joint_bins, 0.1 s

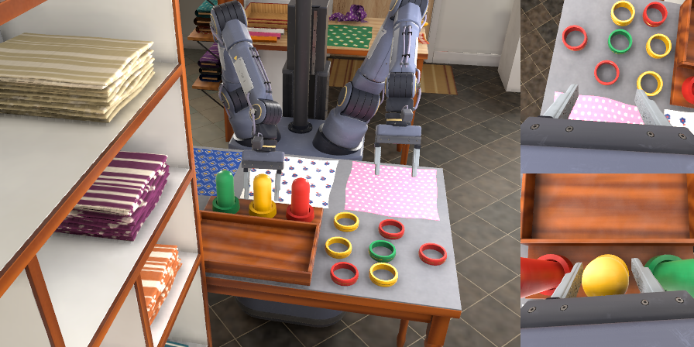R joints -38 36 -13 100 -41 32 51, 537 -25 76, 49 4 -87, 9 -100 1, 70. L joints 12 2 5 110 -28 37 10, 471 322 151, 50 4 -87, 9 -100 0, 84. Torso joints 399. Base. Camera 1716 233 940, -82 -18 -55, -20 98 -2

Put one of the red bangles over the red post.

126 122 129 130 129 133 127 163 128 130 127 128 127 125 129 194 128 128 128 128
